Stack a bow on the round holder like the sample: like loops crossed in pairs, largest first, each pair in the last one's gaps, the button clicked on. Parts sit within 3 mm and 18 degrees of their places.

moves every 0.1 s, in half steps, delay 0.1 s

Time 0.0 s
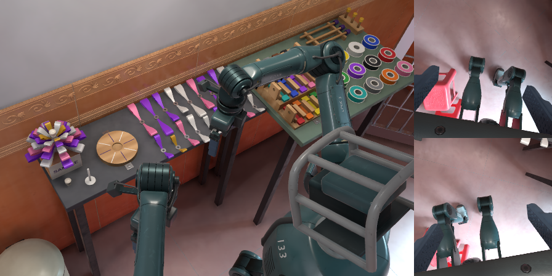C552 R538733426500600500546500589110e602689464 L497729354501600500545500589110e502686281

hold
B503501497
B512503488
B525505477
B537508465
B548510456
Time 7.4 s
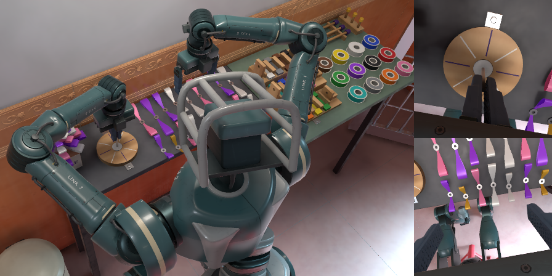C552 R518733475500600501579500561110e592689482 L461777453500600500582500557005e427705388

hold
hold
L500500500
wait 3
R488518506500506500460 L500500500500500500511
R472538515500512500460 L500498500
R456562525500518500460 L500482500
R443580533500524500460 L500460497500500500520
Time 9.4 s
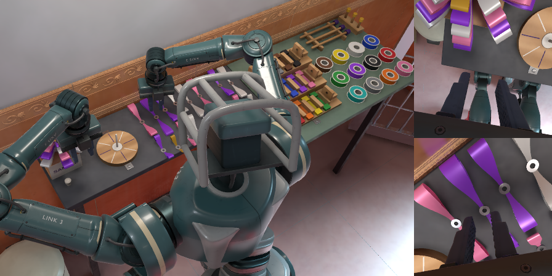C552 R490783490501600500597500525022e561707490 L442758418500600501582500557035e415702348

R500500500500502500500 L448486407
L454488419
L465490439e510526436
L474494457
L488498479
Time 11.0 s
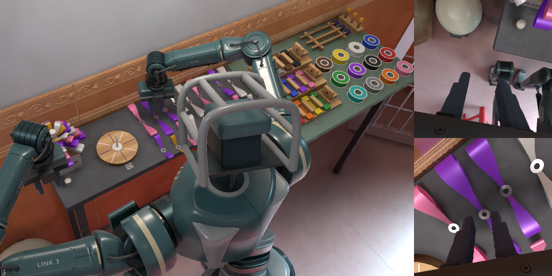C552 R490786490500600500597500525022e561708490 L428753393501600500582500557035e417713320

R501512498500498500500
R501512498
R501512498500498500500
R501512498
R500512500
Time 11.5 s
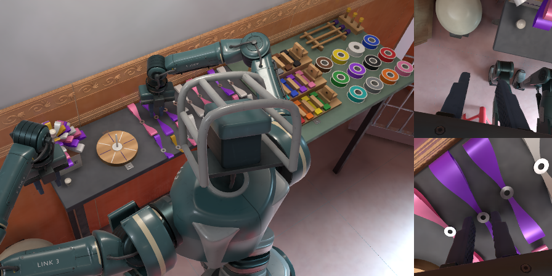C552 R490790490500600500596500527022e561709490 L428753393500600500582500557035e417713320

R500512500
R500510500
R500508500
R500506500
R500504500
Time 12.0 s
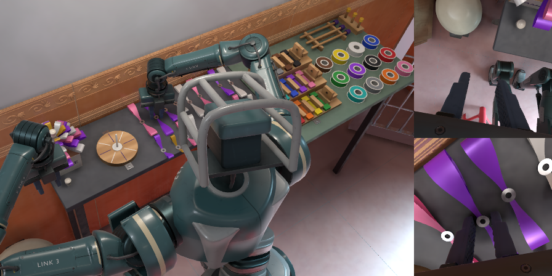C552 R490792490500600500596500527022e561711491 L428753393500600500582500557035e417713320

R500504500
R500504500
R500500500
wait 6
R499500502500500500497
hold
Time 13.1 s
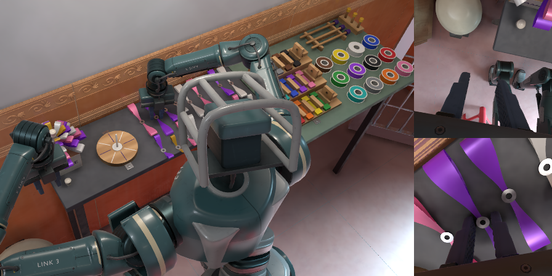C552 R490793490500600500596500527022e561711491 L428753393501600500582500557035e417713320

R498500499500500500497
hold
R500500500500500500497
hold
R500498500
R500486500499500502496
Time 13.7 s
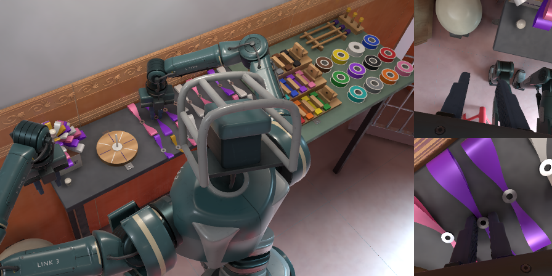C552 R490793490500600500596500527015e560711491 L428753393500600500582500557035e417713320

R500466500499500502508
R500438500
R498416496501502498500
R487404484501520498500
R476406468500540500500e483446476
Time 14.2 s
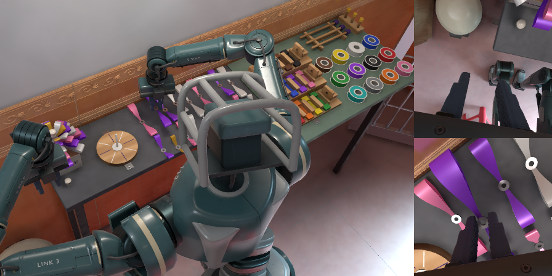C552 R490778489500600500597500524015e563706490 L428753393500600500582500557035e417713320

R463434455500556500500
R457464446500566500500
R454488443500570500500
R453496445500572500500
R454502443500574500500
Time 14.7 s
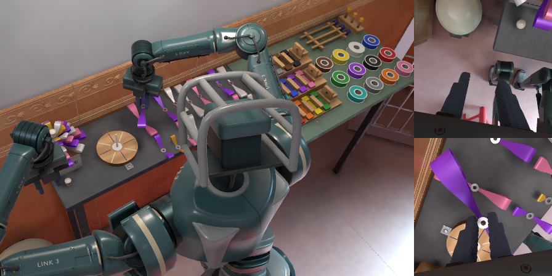C552 R479765476500600500595500469014e554696483 L428753393500600500582500557035e417713320

R454504443499572502500e449480464
R454502443499572502500
R454500443500572500500
R456502447500568500500
R462502454502560501500
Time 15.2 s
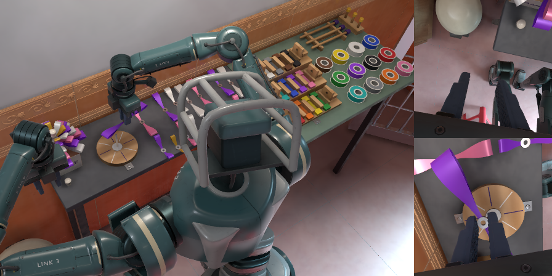C552 R467766461500600500555500417014e540691473 L428753393500600500582500557035e417713320

R472500466502544501508
R482500477500530500500
R490500490499516502500
hold
hold
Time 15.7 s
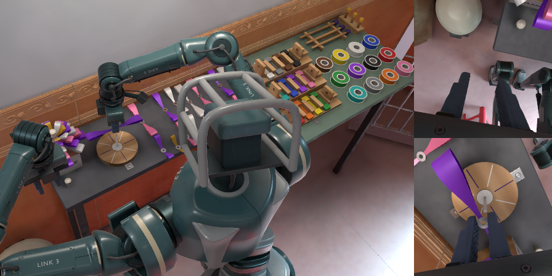C552 R461766454500600500527500404014e533690466 L428754393500600500582500557035e417713320

hold
hold
R504500498
R508500496
hold
hold
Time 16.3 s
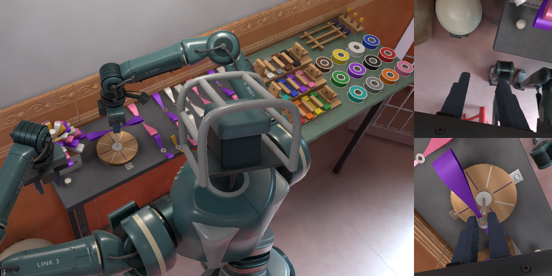C552 R462766453499600500528500404013e533690467 L428753393500600500582500557035e417713320

hold
R498516499
R498532499
R500532500
R499522502
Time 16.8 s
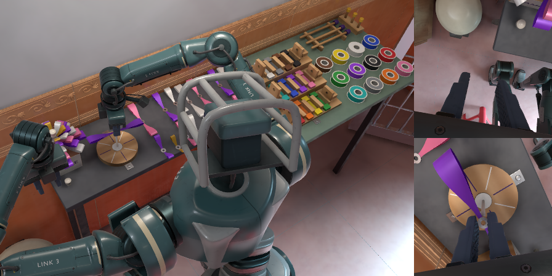C552 R462770453500600500528500404013e533691467 L428754393501600500582500557035e417713320

R499516502500500500500
R500514500e495502497
R500508500
R500502500
R500500500
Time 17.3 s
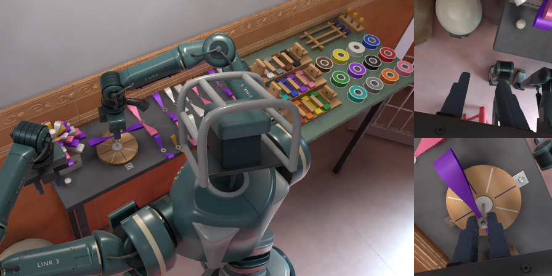C552 R462774453500600500528500404013e532692467 L428754393501600500582500557035e417713320

hold
hold
R500516500
R500534500
R500546500
R500548500
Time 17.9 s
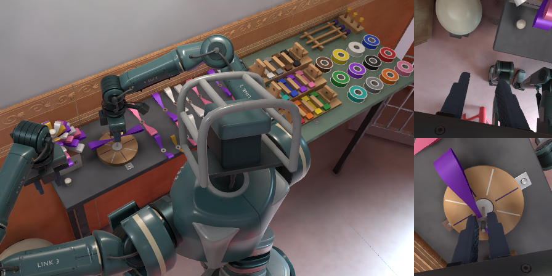C552 R462778453500600500528500404013e531694467 L428753393500600500582500557035e417713320

R500542500
R499534502
R499522502
R500510500500500500510
R500504500500500500506
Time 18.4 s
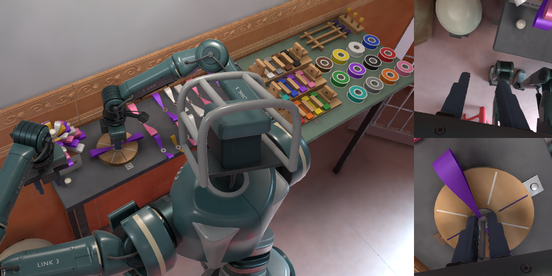C552 R462787453500600500528500404013e528699468 L428753393500600500582500557035e417713320

hold
hold
R500496500
R500476500
R500450500
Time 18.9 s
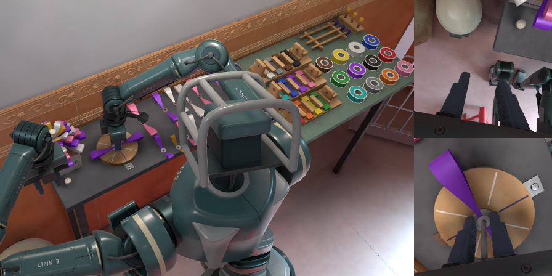C552 R462787453500600500528500404019e528699468 L428754393501600500582500557035e417713320

R500418500
R505398503500498500503e529450491
R532408525500484500500
R559436551500466500500
R582472572498454499500
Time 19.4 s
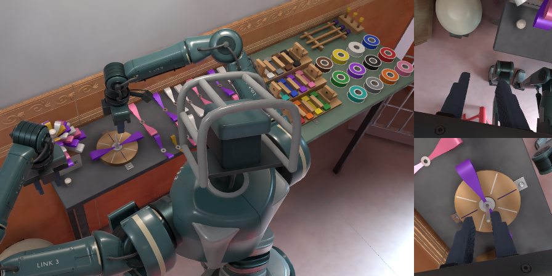C552 R466766457499600500535500406022e536689468 L428754393501600500582499557035e417713320

R594500583498448499500
R598516586501446498500e600514553
R598518586501446498500e599518543
R597516585500446500500e600524538
R596516587500446500500e600530531
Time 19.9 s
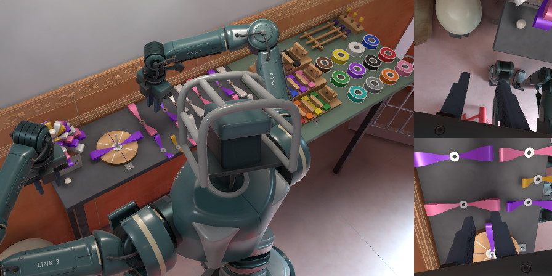C552 R491766479499600500575501434022e561691482 L428754393501600500582499557035e417713320

R597516588500444500500e596532523
R597516585501444498500
R597516585501444498500
R596516587500444500500
R596514587500446500500
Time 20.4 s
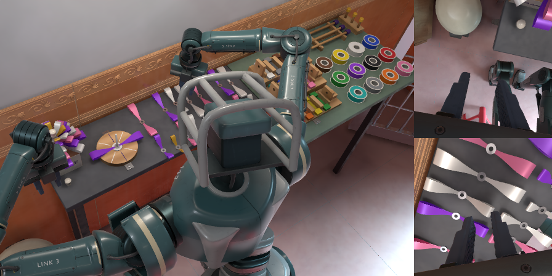C552 R517770503499600500598501479022e588700489 L428754393501600500582499557035e417713320

R594518583501446498500
R579536572501454498500
R560554557500464500500
R536558532500478500500
R515548513
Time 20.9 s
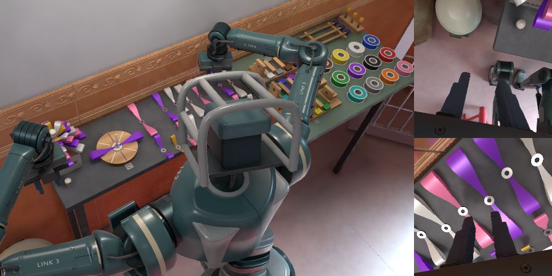C552 R538780522500600499598500519022e604711488 L428754393501600500582500557035e417713320

R502526501
hold
R498502499
R500500500
R500504500
R502522501500496500500
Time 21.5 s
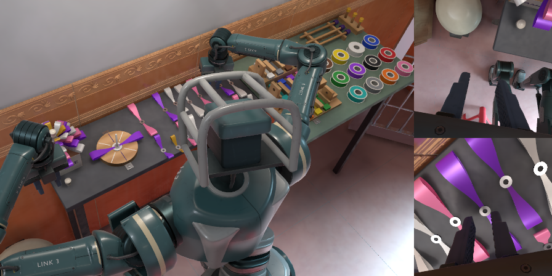C552 R539785522500600499598500521022e604714489 L428754393500600500582500557035e417713320

R503542502500494500500
R503540502
R503526500
R500512500
hold
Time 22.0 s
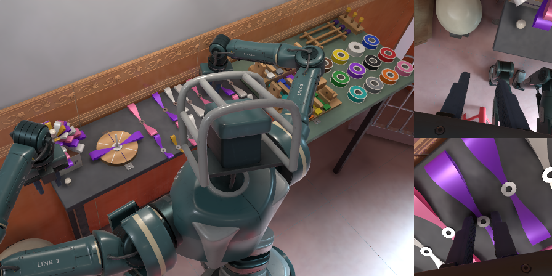C552 R539792523500600499597500523022e604717490 L428753393500600500582500557035e417713320

hold
R500502500
R500502500500500500497
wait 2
R498500499500500500497
hold
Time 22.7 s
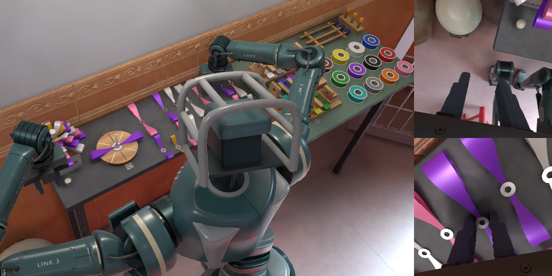C552 R540793523500600500597500523020e603717490 L428753393500600500582500557035e417713320

R498500499499498502497
hold
hold
R499498502
R500484500
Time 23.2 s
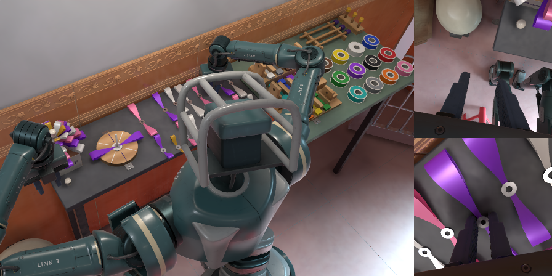C552 R539793523500600499597500524015e604717490 L428753393500600500582500557035e417713320

R500464500
R498436499
R495412497
R479400481
R460404462e482458495
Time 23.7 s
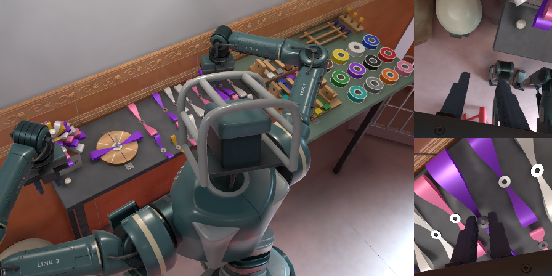C552 R539780523500600500597500524015e605713488 L428753393500600500582500557035e417713320

R435436442e463458501
R415470426e447466507
R408492419500498500500e433472509
R405500416500498500497
R406502417500498500496
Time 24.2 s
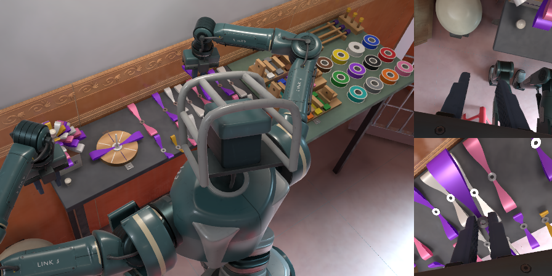C552 R521765506500600500597500524015e594704489 L428753393500600500582500557035e417713320

R405502416500498500508
R406502415e407478493
R406502417e404478487
R407502420500498500500e403486481
R405502419e400492476
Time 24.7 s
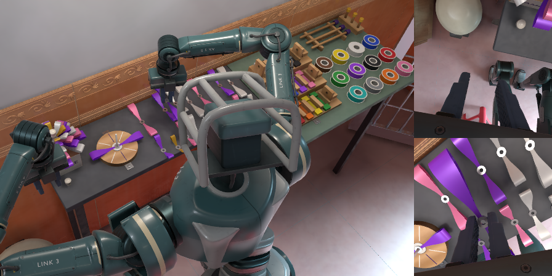C552 R496766484500600500597500525014e570698488 L428753393500600500582500557035e417713320

R406502417e400496469
R406500417499498502500e403496461
R412502424
R422500430
R442500447
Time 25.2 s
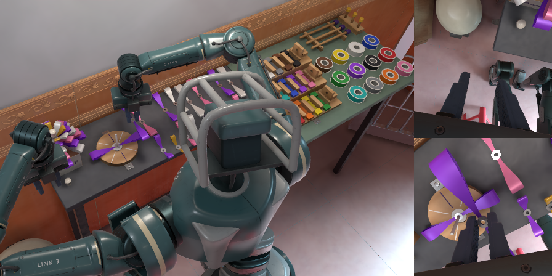C552 R471766462501600499596500527013e543697479 L428753393500600500582500557035e417713320

R461500465
R480500483502498501500
hold
hold
hold
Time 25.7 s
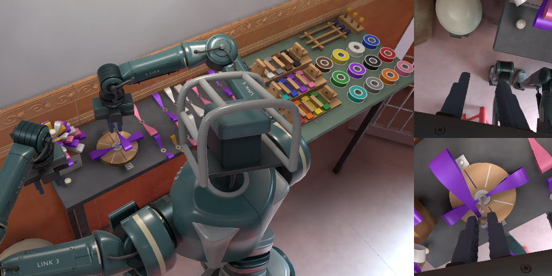C552 R462766453500600500596500528013e533698473 L428754393500600500582500557035e417713320

hold
hold
R498516503
R497530505
R498530503
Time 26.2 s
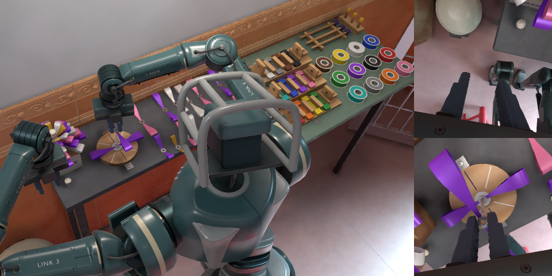C552 R462768453500600500596500528013e533699473 L428753393500600500582500557035e417713320

R500520500
R501516498
R500514500
R499510502
R500504500
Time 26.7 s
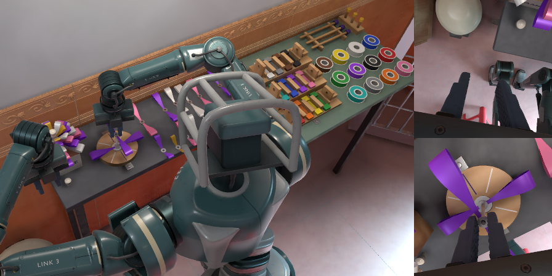C552 R461773454500600500596500528013e532702474 L428754393501600500582500557035e417713320

hold
hold
R500514500
R500530500
R500544500
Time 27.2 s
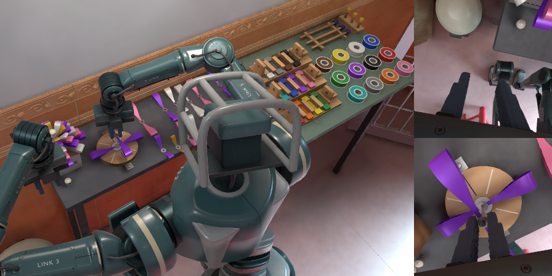C552 R461776454500600500596500528013e532703474 L428753393500600500582500557035e417713320

R500546500
R500540500
R500532500e494508498
R500520500
R500510500500500500510
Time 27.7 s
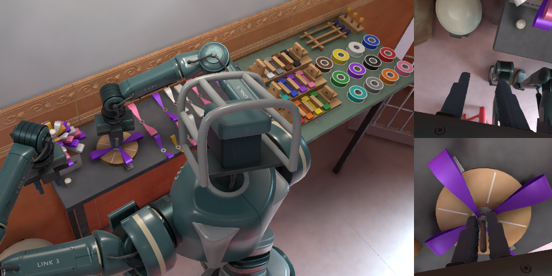C552 R461786453500600500596500528013e530707474 L428753393500600500582500557035e417713320

R500504500500500500506
hold
hold
R500496500
R500478500
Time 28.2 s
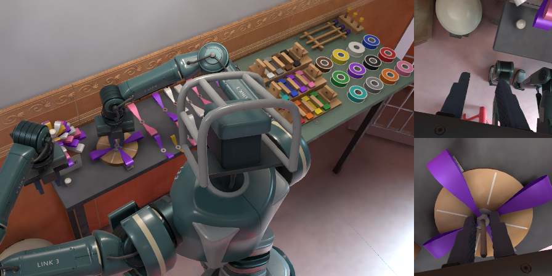C552 R461787453500600500596500528019e530708474 L428754393500600500582500557035e417713320

R500456500
R500428500
R505408503500500500503
R524412522
R548432546
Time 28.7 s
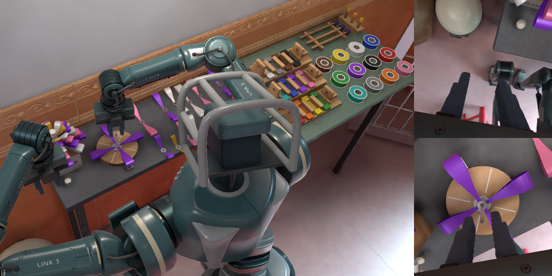C552 R462770454500600500596500528022e533701474 L428754393501600500582500557035e417713320

R568470567498502499500e577480537
R581502579e587494544
R588516584e593506545
R588518584500500500500e592512540
R585520584e590516532
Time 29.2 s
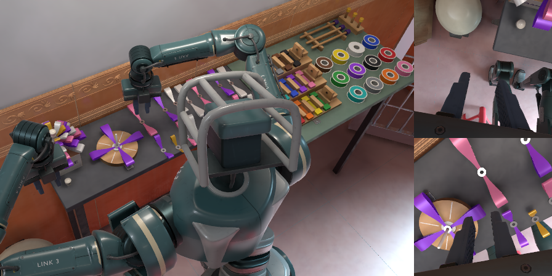C552 R482766474500600500596500527022e553697483 L428753393501600500582499557035e417713320

R585520584e588518525
R585518584500502500500e587520519
R588518584e586520514
R586518582e577522508
R583522580e570526505
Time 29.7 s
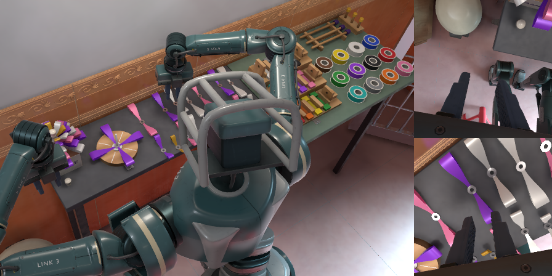C552 R505771497499600500597501526022e577702490 L428753393501600500582499557035e417713320

R569542568e553530505
R549558549
R528558527
R509544511
R500524503
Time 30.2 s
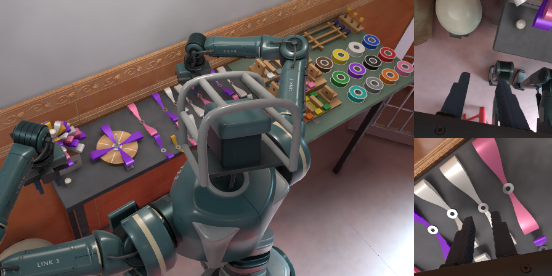C552 R519783510500600500597500526022e590710492 L428753393500600500582500557035e417713320

hold
hold
hold
R498524499500498500500
R498544499500496500500
R500542500500496500500
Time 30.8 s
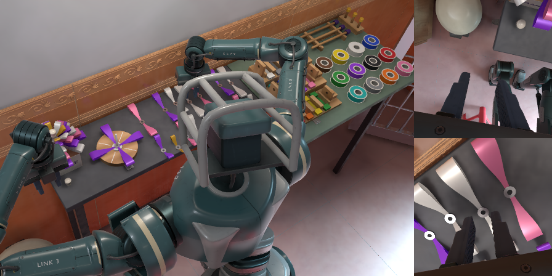C552 R519786510500600500596500527022e589712492 L428753393500600500582500557035e417713320

R500524500500498500497
R500512500500500500496
hold
R500500500500500500497
hold
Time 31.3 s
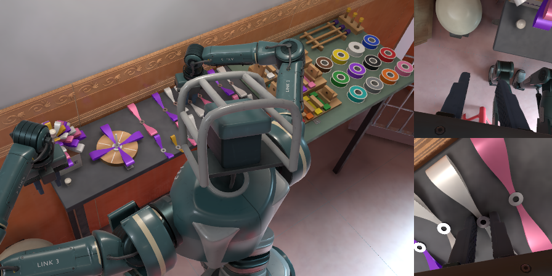C552 R519793510500600500596500528018e588714493 L428753393500600500582500557035e417713320

R500500500500500500497
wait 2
R500498500500500500496
R500484500500500500508
R500462500
R498432499e509470491
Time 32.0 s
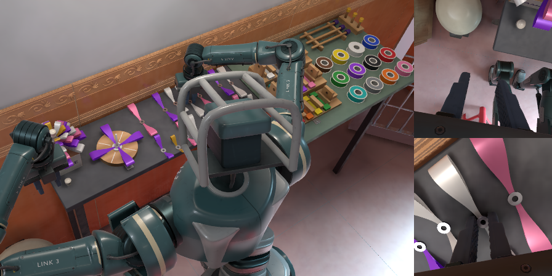C552 R519792510500600500596500528015e588714493 L428754393501600500582500557035e417713320

R495408494e506458487
R477396477500508500500e492454487
R457406457498518499500e471454489
R432438433498528499500e447460492
R416474417500534500500e427466493
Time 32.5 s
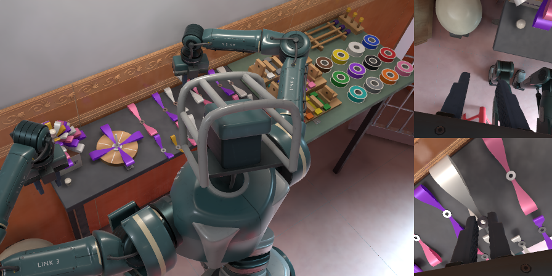C552 R514769505500600500598500522014e587704490 L428753393500600500582500557035e417713320

R408496411500536500500e416474490
R407500410500536500500e408476485
R407502410500538500500e403480478
R407502410499538502500e403482471
R407502410499538502500
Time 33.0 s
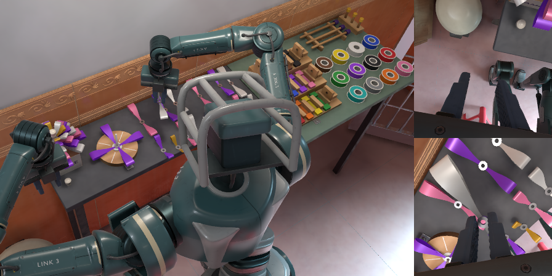C552 R490765482501600500599499489014e564696486 L428753393500600500582500557035e417713320

R409502410500536500500
R413502415502534501508
R421502425500532503500
R440502443499524502500
R460500462499516502500
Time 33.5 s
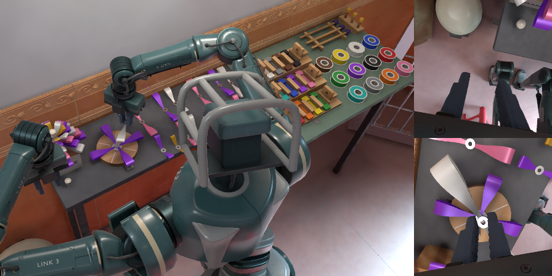C552 R467766459500600500591500458014e539695474 L428754393500600500582500557035e417713320

R481500482
R495500494
R500500500500500500500
hold
R502502501e499494494
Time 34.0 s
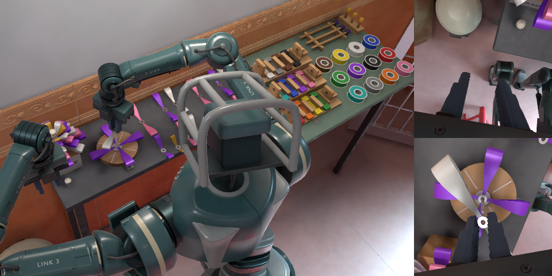C552 R462766453500600500587500451013e533695471 L428753393500600500582500557035e417713320

R500516503
R499528502
R500528503
R500520500
R500516500
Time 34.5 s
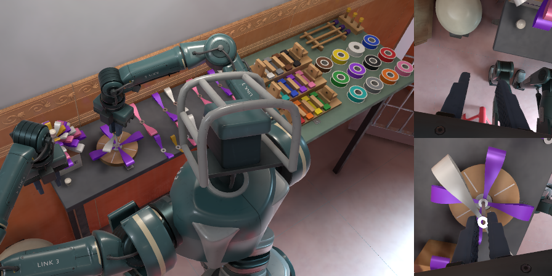C552 R462771454500600500587500452013e533696471 L428753393501600500582500557035e417713320

R500516500
R500510500
hold
hold
R500524500
